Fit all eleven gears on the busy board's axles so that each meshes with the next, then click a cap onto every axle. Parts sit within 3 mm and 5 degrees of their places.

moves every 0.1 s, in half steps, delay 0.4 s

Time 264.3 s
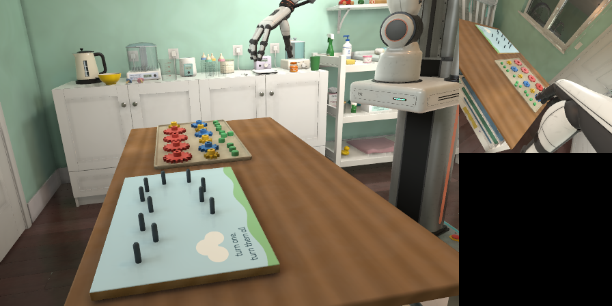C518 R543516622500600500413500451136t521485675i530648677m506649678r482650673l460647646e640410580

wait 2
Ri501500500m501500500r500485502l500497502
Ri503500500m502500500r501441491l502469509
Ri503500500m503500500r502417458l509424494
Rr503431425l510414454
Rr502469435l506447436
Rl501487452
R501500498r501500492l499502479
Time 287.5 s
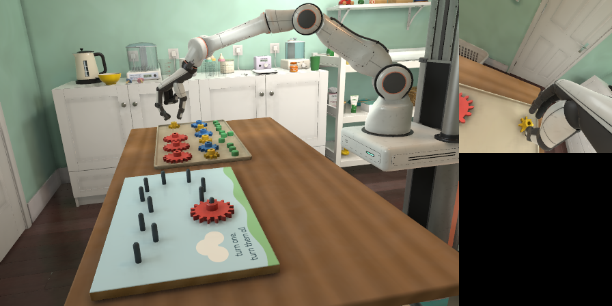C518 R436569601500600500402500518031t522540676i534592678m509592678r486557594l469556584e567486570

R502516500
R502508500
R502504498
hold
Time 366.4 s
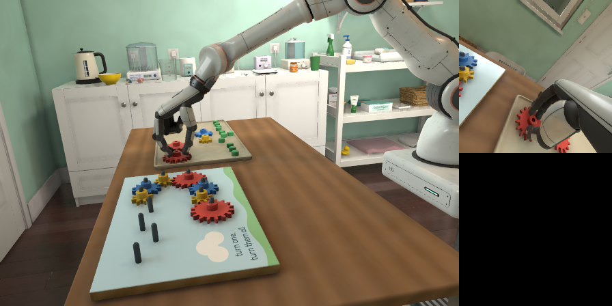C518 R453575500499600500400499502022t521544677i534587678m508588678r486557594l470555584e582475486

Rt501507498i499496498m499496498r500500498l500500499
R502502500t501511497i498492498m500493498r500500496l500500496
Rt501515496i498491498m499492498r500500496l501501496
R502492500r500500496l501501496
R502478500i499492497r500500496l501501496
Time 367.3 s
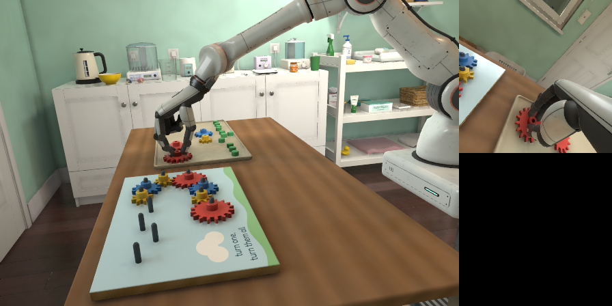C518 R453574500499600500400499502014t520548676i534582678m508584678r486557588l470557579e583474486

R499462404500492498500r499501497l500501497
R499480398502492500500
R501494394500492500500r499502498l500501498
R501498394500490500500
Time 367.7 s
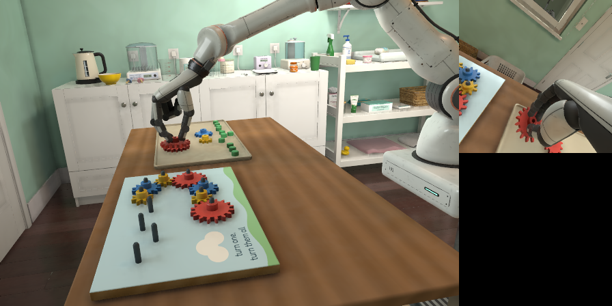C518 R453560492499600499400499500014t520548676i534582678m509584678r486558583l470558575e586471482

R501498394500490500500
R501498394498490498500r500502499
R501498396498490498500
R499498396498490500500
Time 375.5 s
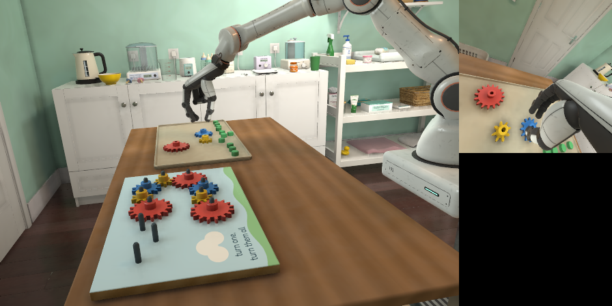C518 R469565562501600499408501539030t521541677i534592678m509592678r486557593l470555584e588476505

hold
R502498498
hold
hold
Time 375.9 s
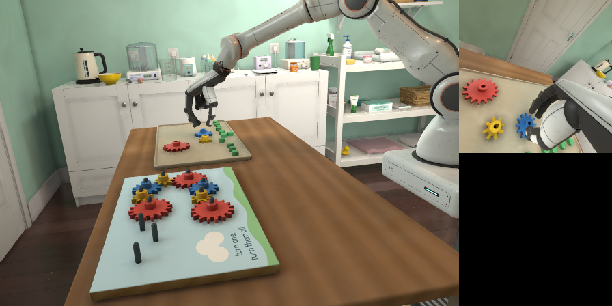C518 R469569565500600500409500541030t521541677i534592678m509592678r486557593l470555584e587477506

hold
R502496496
hold
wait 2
R502512502
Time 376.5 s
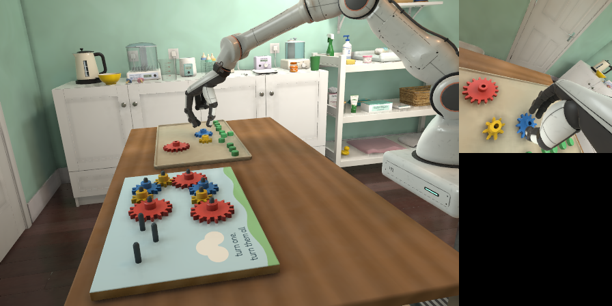C518 R469569564500600500409500541030t521541677i534592678m509592678r486557593l470555584e588477506

R504524504500500502500
R504526504
R504516502
R502508498
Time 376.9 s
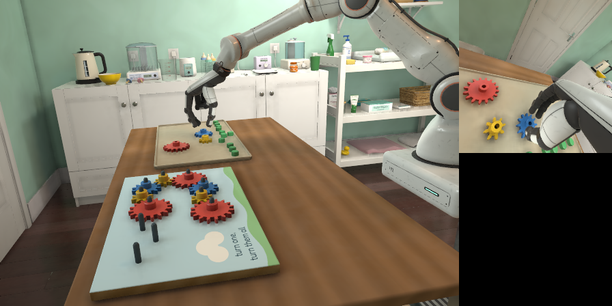C518 R469570564500600500409500541030t521541677i534592678m509592678r486557593l470555584e587477506

R502504498
hold
hold
Rt500505500i500494500m500495500
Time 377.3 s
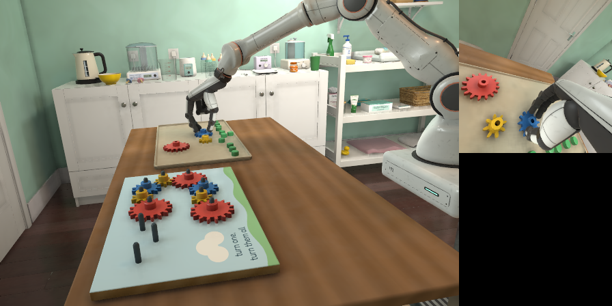C518 R469575565499600500409499541030t521541677i534592678m509592678r486557593l470555584e587478507

hold
Rt500505500i500494500m500495500
Rt500504500i500494500m500495500
Rt500504500i500499499m500495500
Rt500499500m500495500
Rt500501500i500497500m500499500
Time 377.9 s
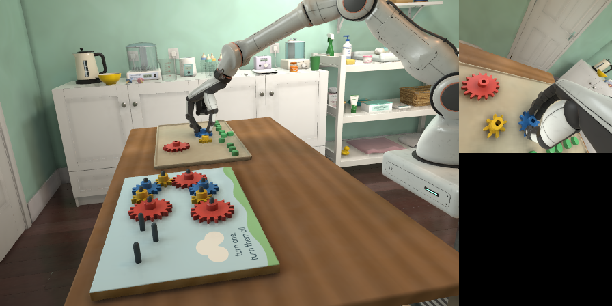C518 R469575565499600500409499541022t522545677i534588678m509588678r486557593l470555584e587478507

Rt500507498i499494499m500498498r500500499l500500499
Rt501513496i499492498m500496497r500500496l501500496
Rt501516495i498492497m500494497
R502490498t501510498i499495499m500496499r500500496l501501496
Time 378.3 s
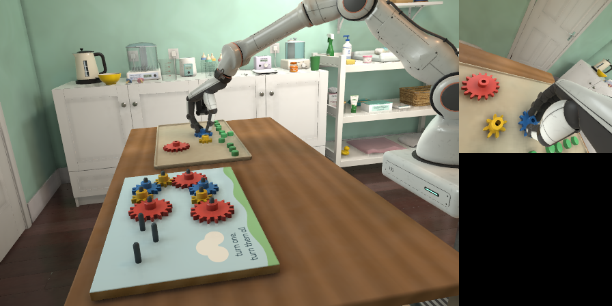C518 R469575565499600500409499541017t522546677i534586678m509583678r486557593l470555584e587478507

R502474498t501509498r500500496l501501496
R502450494r500500496
R499428482500498500500i499494498r500501496l500501497
R496426456500494500500t501510497r499501496l500501497
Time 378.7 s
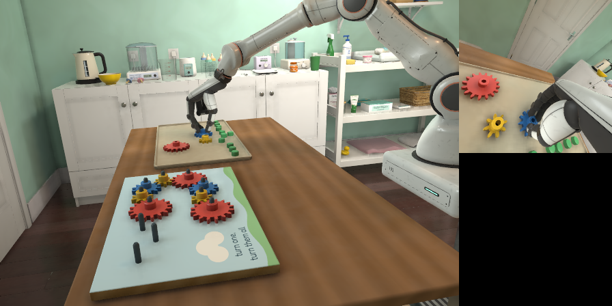C518 R469575565499600500409499541013t521548676i534583678m509583677r486557590l470555581e587478506

R494444426500490500500t501511497i499493498m500495498r499501496l500501497
R493466404500488500500t501510497i499494498r499501497l500501497
R491482394500488500500t502511497r500502497l500501498
R491492392500486498500t502513496i498493497m499494497l500501498
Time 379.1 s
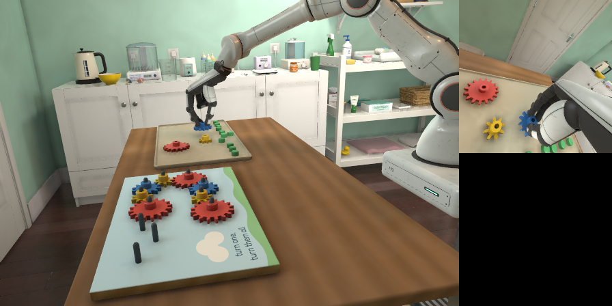C518 R469564562499600500408499540013t521548676i534583678m509583678r486557585l470557576e590474503

R491496392500486498500t502514496r500502499l500501499
R493496394500486500500r499502499
R493496392498486500500
R491498392498484500500
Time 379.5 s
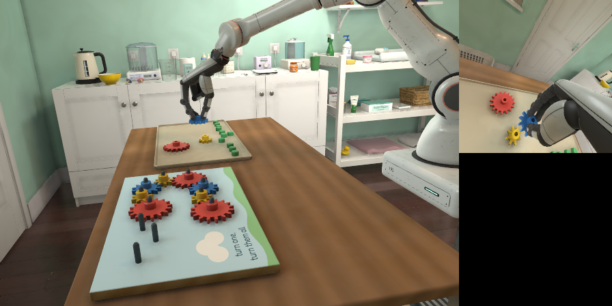C518 R467558541499600500405499532013t521548676i534583678m509583678r486559581l469558573e593468495

R491498392498484500500t502512496m500496498
R493498392498484498500t502513496m500495498
R491498394498484498500t502512496
R491498394498484500500t502513496
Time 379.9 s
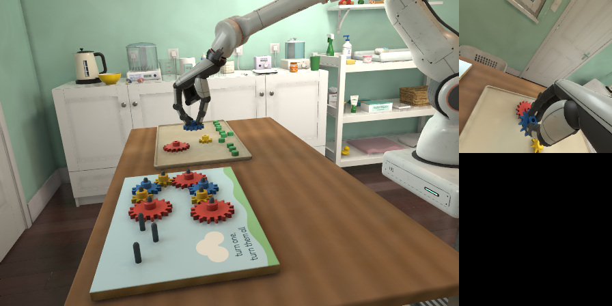C518 R464558518499600501402499521013t521549676i534583678m508582677r485561580l469559572e594466487

R491498394498484500500
R491498394498484500500t501511497i499493498m500496498
R491498392498484500500t501509498i499494499m500496499
R491498394498484500500t501511497i499493498m500496498
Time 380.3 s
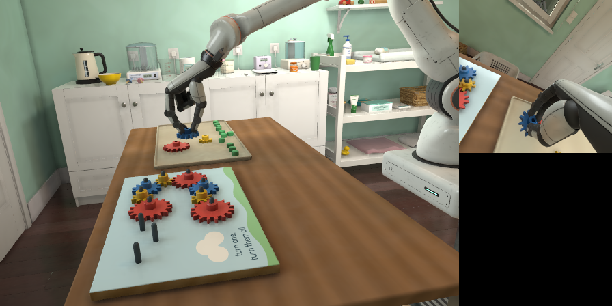C518 R462558494500600501400500509013t521549676i534583678m508582677r485561580l469559572e594465480

R491498394498484500500t501509498i498494498m500496499
R491498394498484502500t502511497i498493498m500496498
R491498394498484502500t502510497i499494498
R491498396498486500500t502512497
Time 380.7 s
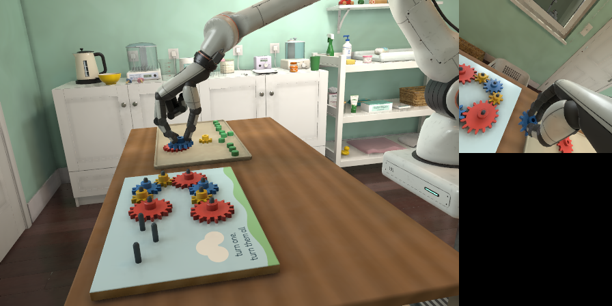C518 R460558471500600501400500497013t521548676i534583678m508582677r485561580l469559572e592466474

R491498394498486500500t501510497i499494498m500497499
R491498394498486500500t501509498
R491498394498486500500t502510497
R491498396498486502500t502509498
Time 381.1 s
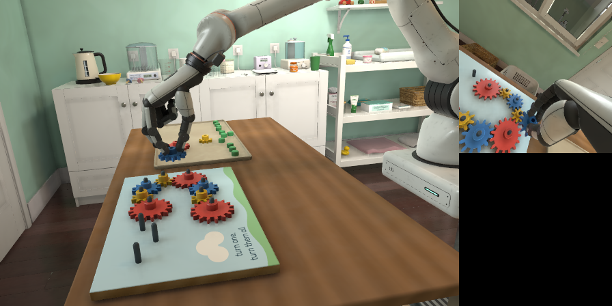C518 R457558448500600501401500485013t521548676i534583678m509582677r485561580l469559572e588469467

R491498396498486502500
R493498396498486500500t502510497m500496498
R491498398498488500500t501509497m500497499
R492500408498490502500t501511497m500496499
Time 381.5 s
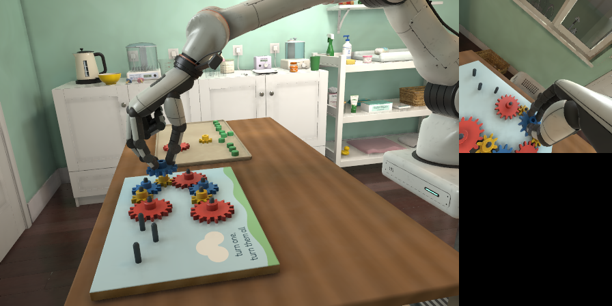C518 R455558424501600501403501475013t521548676i534583678m509582677r485561580l469559572e584474459

R494504426498492502500t501510497m500497499
R496508448498494502500t502511497i498493498m500496498
R497512474t502510497i498494498
R500510492t502511497i498493498
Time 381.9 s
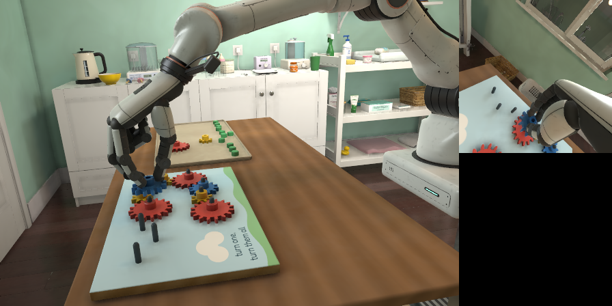C518 R452558401501600501406501465013t521548676i534583678m509582677r485561580l469559572e578483450

Rt502510498m500497499
Rt501509498i499494498
R502496502498500500500
hold
